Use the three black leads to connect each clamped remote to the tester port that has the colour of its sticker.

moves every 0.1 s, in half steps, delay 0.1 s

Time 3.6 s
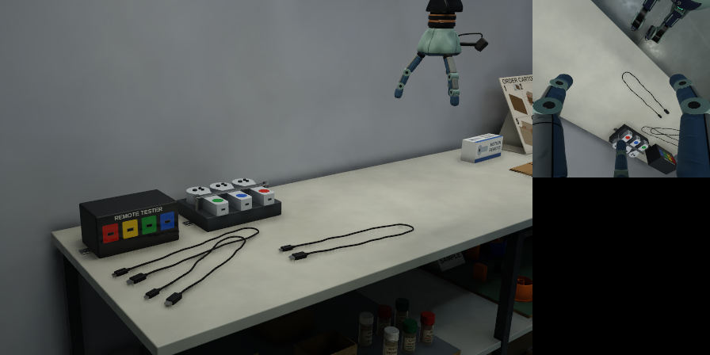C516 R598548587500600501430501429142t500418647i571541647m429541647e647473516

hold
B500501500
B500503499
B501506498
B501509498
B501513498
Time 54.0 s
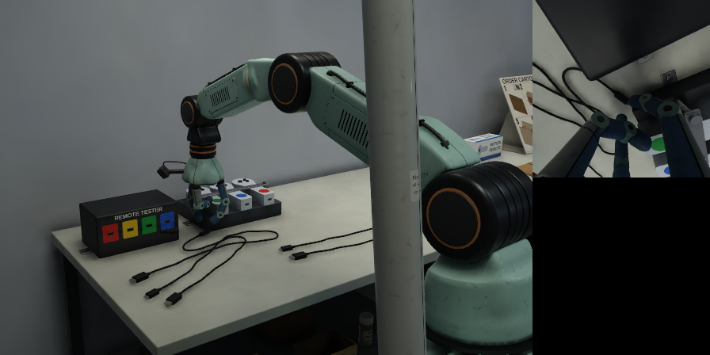C516 R465620568500600499534501594031t500528603i518511647m482511646e518531505

R496506494
R498508495
R499510493503500499500
R498508495
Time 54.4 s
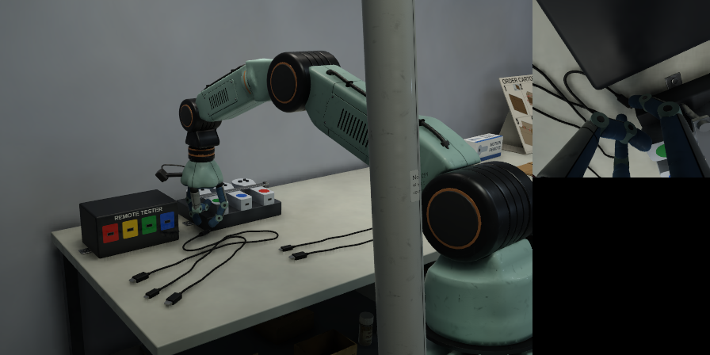C516 R464621566500600499534501594031t500528603i518511647m482511646e518531504

R497508496500500500500
R499510497
R499510497
R500510496
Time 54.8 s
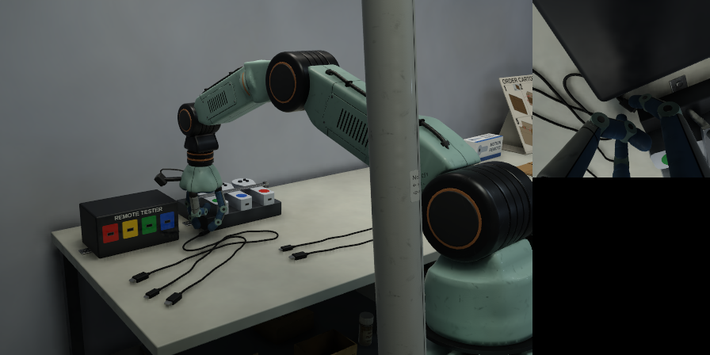C516 R464623565500600500534500594031t500528603i518511647m482511646e517531504

R499508497
R500508500
R500508500
R500508500
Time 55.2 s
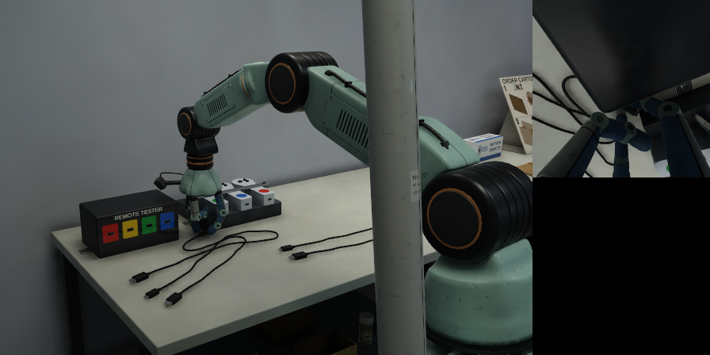C516 R464625565500600500534500594031t500528603i518511647m482511646e517531504

R500506500
R500506500
R500504500
R500500500
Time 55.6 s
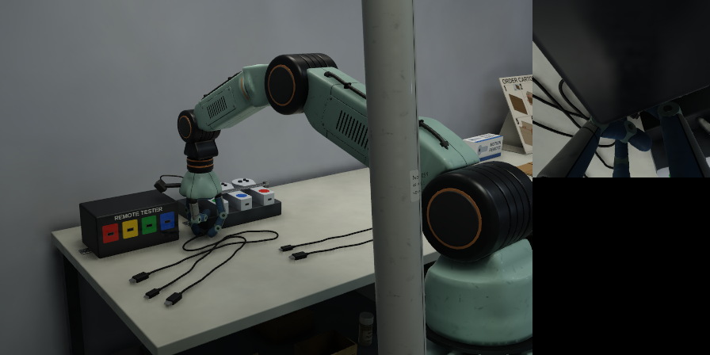C516 R463627565500600500534500594031t500528603i518511646m482511646e517532504

Ri501499501m500499501
hold
Ri502499501
Rm499500500
Ri502500500m499500499
Rm498500499
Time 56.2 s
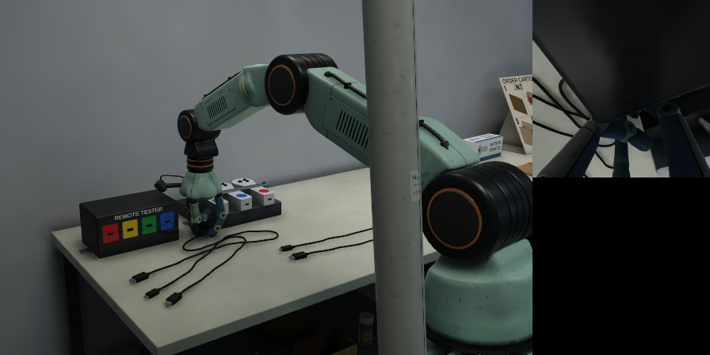C516 R464626565500600500534500594031t500528603i518510647m482510647e517532504

R503494504i501501499m499500499
R504484511i501502499
R504482511i500501500m501500501
Ri499500501m501500501
hold
